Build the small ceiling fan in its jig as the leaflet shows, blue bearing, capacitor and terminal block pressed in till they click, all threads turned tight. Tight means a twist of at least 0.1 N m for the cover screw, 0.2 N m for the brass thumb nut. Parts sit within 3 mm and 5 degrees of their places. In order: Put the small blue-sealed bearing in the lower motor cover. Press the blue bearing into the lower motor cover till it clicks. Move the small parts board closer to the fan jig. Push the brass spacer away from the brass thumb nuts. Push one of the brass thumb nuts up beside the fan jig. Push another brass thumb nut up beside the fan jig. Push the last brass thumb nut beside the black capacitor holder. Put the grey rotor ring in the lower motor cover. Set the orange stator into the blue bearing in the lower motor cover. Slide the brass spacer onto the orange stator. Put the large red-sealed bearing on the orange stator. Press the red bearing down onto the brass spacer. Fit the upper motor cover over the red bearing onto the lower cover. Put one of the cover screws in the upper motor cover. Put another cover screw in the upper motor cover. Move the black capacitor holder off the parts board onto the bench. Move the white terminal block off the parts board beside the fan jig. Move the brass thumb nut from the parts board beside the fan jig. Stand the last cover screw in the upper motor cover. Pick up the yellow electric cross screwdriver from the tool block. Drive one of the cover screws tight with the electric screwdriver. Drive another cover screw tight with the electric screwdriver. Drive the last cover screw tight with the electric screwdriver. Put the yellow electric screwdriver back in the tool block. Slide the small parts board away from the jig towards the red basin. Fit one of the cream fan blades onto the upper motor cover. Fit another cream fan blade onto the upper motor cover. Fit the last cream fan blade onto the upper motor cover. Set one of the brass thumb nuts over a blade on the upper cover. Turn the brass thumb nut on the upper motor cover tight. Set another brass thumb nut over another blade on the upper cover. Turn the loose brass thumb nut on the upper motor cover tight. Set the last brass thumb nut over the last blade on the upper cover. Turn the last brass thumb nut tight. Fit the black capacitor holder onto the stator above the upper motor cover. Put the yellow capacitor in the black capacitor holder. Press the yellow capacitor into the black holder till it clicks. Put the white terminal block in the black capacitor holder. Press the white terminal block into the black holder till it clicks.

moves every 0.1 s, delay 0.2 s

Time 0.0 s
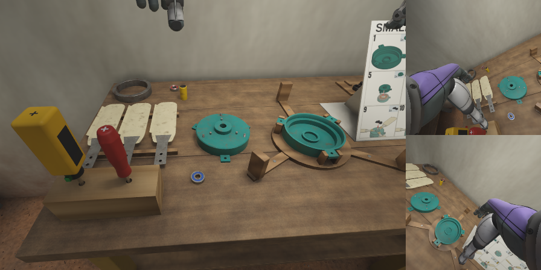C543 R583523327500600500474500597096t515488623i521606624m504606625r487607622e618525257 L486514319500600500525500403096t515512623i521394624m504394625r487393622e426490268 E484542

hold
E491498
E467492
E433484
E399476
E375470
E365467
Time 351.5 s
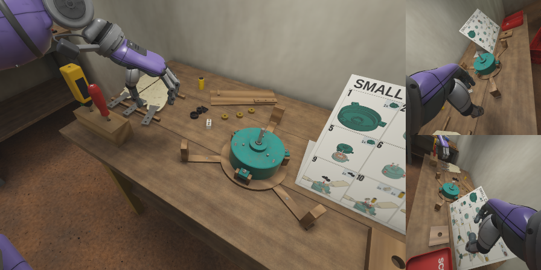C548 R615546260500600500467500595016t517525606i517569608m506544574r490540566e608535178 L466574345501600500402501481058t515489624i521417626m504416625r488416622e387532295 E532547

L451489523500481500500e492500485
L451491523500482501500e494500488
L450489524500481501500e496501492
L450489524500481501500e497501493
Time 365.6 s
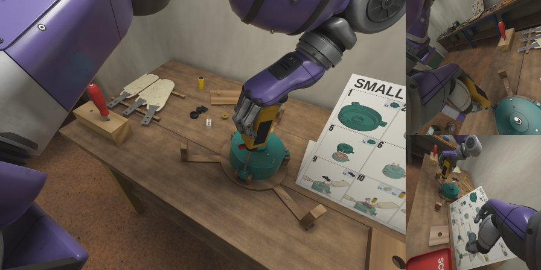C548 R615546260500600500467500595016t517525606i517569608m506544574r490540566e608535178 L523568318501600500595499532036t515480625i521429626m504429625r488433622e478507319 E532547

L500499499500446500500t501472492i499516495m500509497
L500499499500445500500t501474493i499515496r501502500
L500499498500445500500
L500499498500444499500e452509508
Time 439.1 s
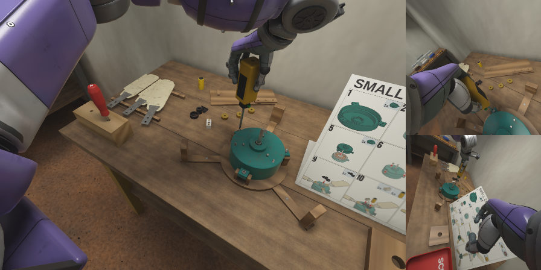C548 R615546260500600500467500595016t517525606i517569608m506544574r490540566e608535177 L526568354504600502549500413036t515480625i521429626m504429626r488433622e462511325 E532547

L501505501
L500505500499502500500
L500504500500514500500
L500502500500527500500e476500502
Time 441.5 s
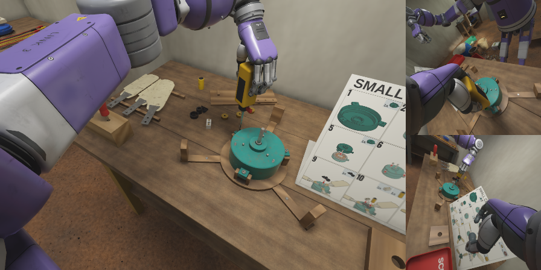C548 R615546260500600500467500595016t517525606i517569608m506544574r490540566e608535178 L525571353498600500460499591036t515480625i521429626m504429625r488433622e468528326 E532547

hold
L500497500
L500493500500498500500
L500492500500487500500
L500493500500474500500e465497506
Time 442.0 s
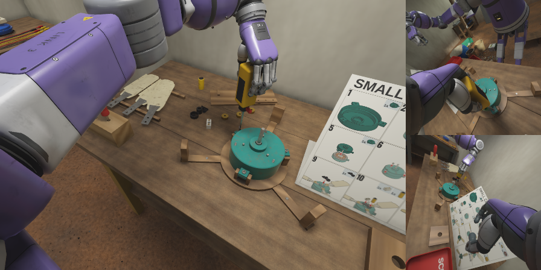C548 R615546260500600500467500595016t517525606i517569608m506544574r490540566e608535178 L525571353497600500461499592036t515480625i521429626m504429626r488433622e471528326 E532547

L500496500500459500500e449498507
L501497500500449500500e440498503
L501498500499445499500
L501498500499444499500e447492494
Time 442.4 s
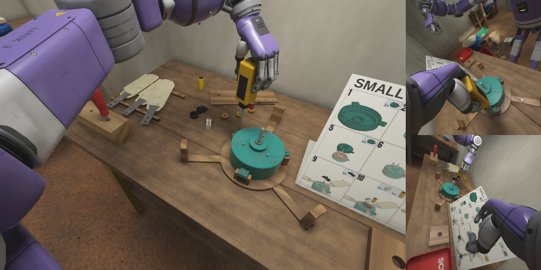C548 R615546260500600500467500595016t517525606i517569608m506544574r490540566e608535178 L526569353496600499433498574036t515480625i521429626m504429626r488433622e458527328 E532547

L502498500500447499500
L502497500500450499500
L501499500500452499500e481484493
L501498501500453499500
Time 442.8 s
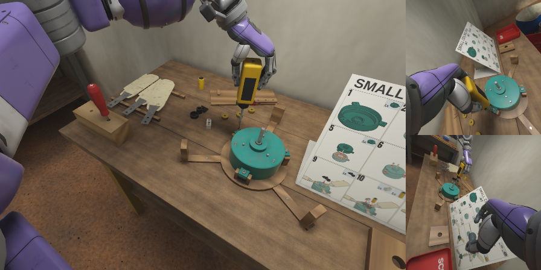C548 R615545260500600500467500595016t517525606i517569608m506544574r490540566e608535178 L526569353498600497400498506036t515480625i521429626m504429626r488433622e438524327 E532547

L501498501500453499500
L501498501500451499500e510491501
L501498501500449500500
L500499502500447500500
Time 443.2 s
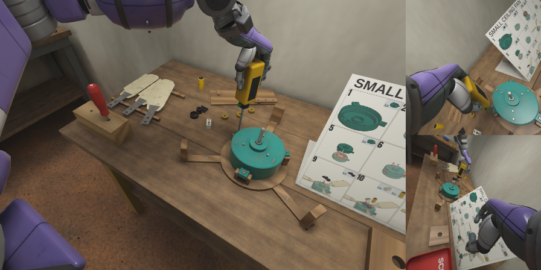C548 R615546260500600500468500595016t517525606i517569608m506544574r490540566e608535178 L526569353501600496418498442036t515480625i521429626m504429626r488433622e433518325 E532547

L500499502500446500500
L500499501500444501500e548488502
L500499500500445501500e550487499
L499498500500454501500
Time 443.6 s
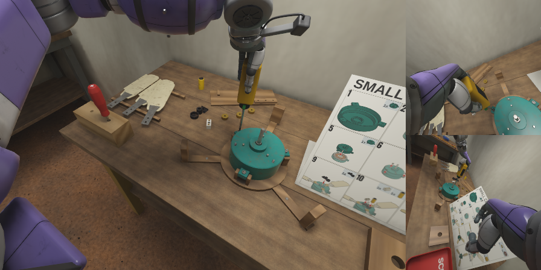C548 R615546260500600500468500595016t517525606i517569608m506544574r490540566e608535177 L527569354504600497478498402036t515480625i521429626m504429626r488433622e443516326 E532547

L498498500500464501500e533496497
L499499500500479501500
hold
hold
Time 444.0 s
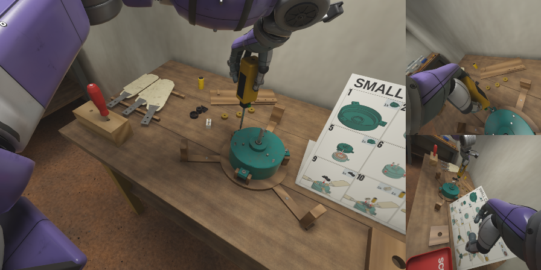C548 R615545260500600500468500595016t517525606i517569608m506544574r490540566e608535178 L526568354505600500543498410036t515480625i521429626m504429626r488433622e460512325 E532547

hold
hold
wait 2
L499502499
L499504499
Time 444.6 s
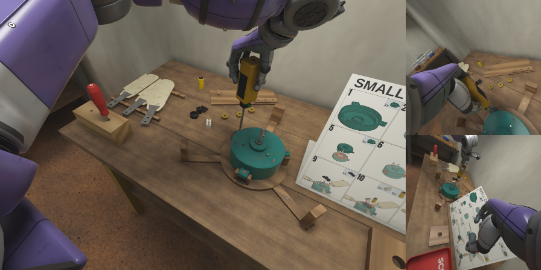C548 R615545260500600500467500595016t517525606i517569608m506544574r490540566e608535178 L526568354504600501549499413036t515480625i521429626m504429626r488433622e462512325 E532547

L499506499
L500505500501503500500
L500504500501514500500
L500503499500527500500
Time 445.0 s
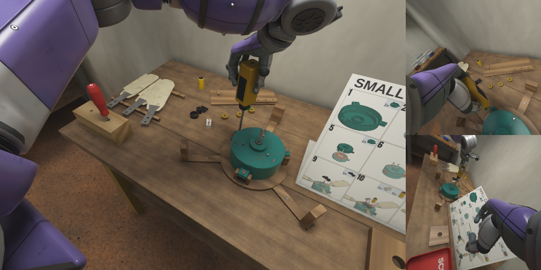C548 R615545260500600500467500595016t517525606i517569608m506544574r490540566e608535178 L526570354504600501549499413036t515480625i521429626m504429626r488433622e462513325 E532547

L500503499499540500500e464500501
L500503500499550500500
L500503499499555500500
L500503499500556499500e456512497
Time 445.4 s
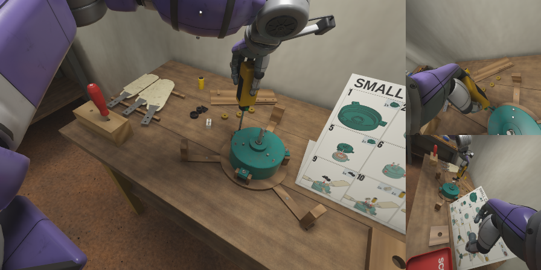C548 R615545260500600500467500595016t517525606i517569608m506544574r490540566e608535178 L526571354504600499507499400036t515480625i521429626m504429625r488433622e453513326 E532547

L500503499500554499500
L499503499500552500500
L499503499500549500500
L500503499499546499500
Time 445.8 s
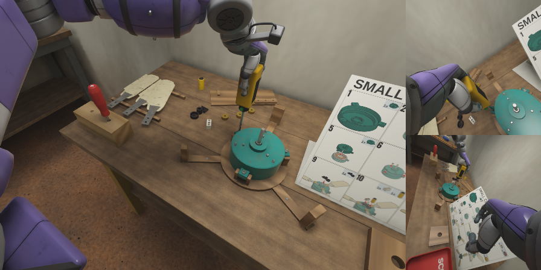C548 R615546260500600500468500595016t517525606i517569608m506544574r490540566e608535178 L527571354503600497435499424036t515480625i521429626m504429625r488433622e436517325 E532547

L500503500499545499500
L499503500499547500500
L499503499500548500500
L500503499500552500500
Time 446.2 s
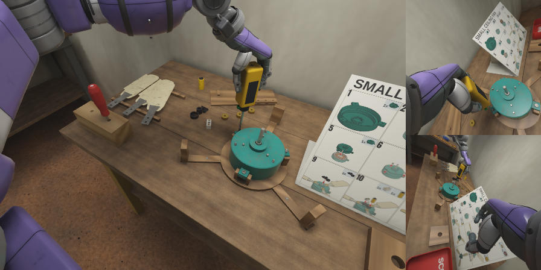C548 R615546260500600500468500595016t517525606i517569608m506544574r490540566e608535178 L526571353501600496402500480036t515480625i521429626m504429625r488433622e433523325 E532547

L500503499499555500500
L500503499499556500500e559505505
L499503499499555500500
L499502499500547500500
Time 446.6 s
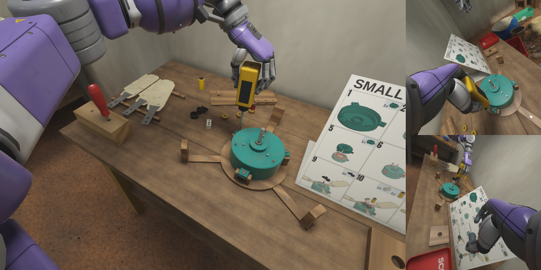C548 R615546260500600500468500595016t517525606i517569608m506544574r490540566e608535178 L526571353498600497414500552036t515480625i521429626m504429625r488433622e446529328 E532547

L500502499500536501500m501509497r500502500
L500502499500522501500
hold
hold
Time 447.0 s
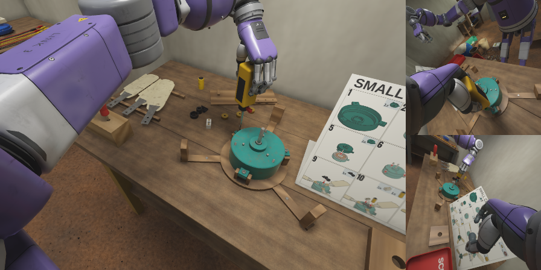C548 R615545260500600500468500595016t517525606i517569608m506544574r490540566e608535178 L525571353497600499459500591036t515480625i521429626m504429625r488433622e469529326 E532547

hold
L500498500
L501494500500498501500
L501492500500487500500
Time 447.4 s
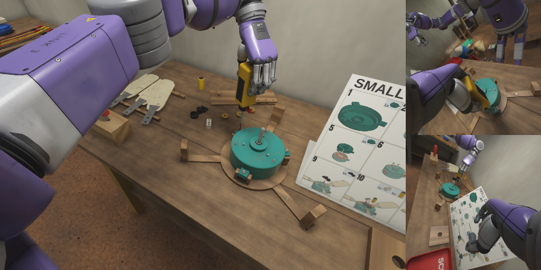C548 R615545260500600500467500595016t517525606i517569608m506544574r490540566e608535178 L525571353497600499462500593036t515480625i521429626m504429625r488433622e472528326 E532547

L500493500500473500500e462497507
L499496500500459500500e444498507
L500498499499450500500e437498503
L501499499499445499500
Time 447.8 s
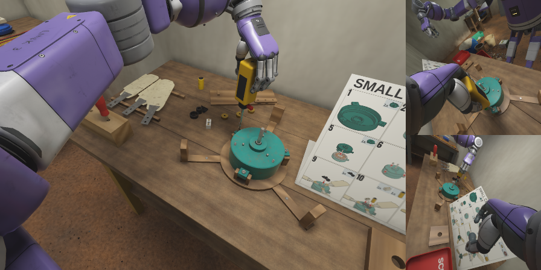C548 R615546260500600500467500595016t517525606i517569608m506544574r490540566e608535178 L526569353496600498440499580036t515480625i521429626m504429625r488433622e465528327 E532547

L501498500500445499500
L501498500500446499500e455489492
L501498500500449499500
L501498500500451499500
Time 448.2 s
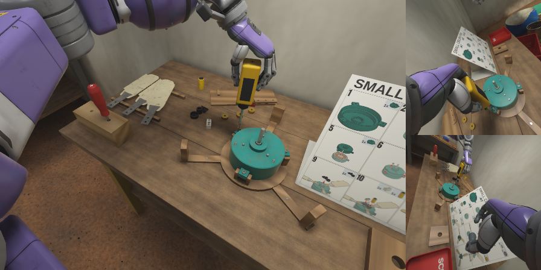C548 R615546260500600500467500595016t517525606i517569608m506544574r490540566e608535177 L526569353498600496401498516036t515480625i521429626m504429625r488433622e442527327 E532547

L501498500500453499500e489481494
L501498500500453499500
L501498500500451499500e509492501
L501499501500449500500
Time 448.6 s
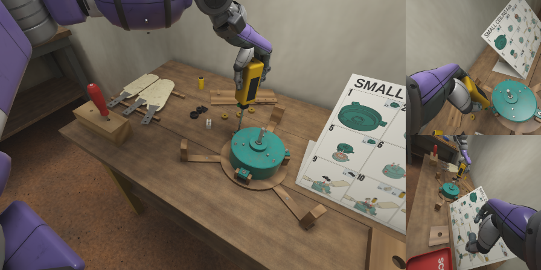C548 R615545260500600500467500595016t517525606i517569608m506544574r490540566e608535178 L526569353501600496414499450036t515480625i521429626m504429625r488433622e432520325 E532547

L500499501500447500500
L500498501500446500500t502473493r500503499
L500498501500444500500e548489503
L500499501500446500500e548485499
